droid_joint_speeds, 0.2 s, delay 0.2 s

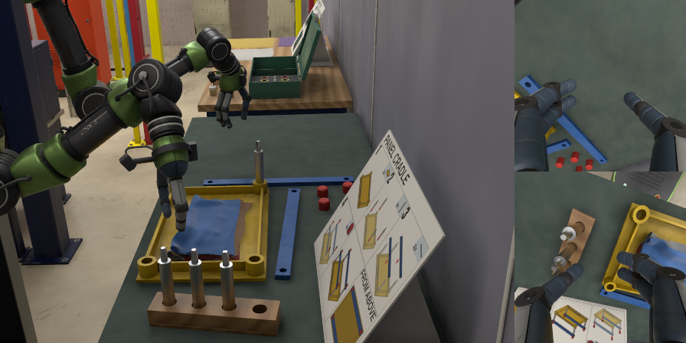R joints -10 1 123 -41 -108 -123, 452 -228 181, 0 0 -100, -40 92 0, 42, tips 0 -30 145, 12 29 147, -12 29 147. L joints 26 7 108 -19 -79 -152, 490 456 132, 0 -1 -100, 56 83 -1, 60, tips 0 39 145, 12 -38 146, -12 -38 147. Torso joints 717. Base. Camera 671 -1145 668, -7 91 -40, 100 6 -4

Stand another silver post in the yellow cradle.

[0.20, -0.05, 0.01, 0.01, 0.05, -0.04, 0.67, 0.000, 0.000, 0.000, 0.000, 0.000, 0.000, 0.000, 0.000, 0.000, 0.00, 0.00, 0.00, 0.00, 0.00, 0.00, 0.52, 0.000, 0.000, 0.000, 0.000, 0.000, 0.000, 0.000, 0.000, 0.000, 0.000, 0.000, 0.000, 0.00]
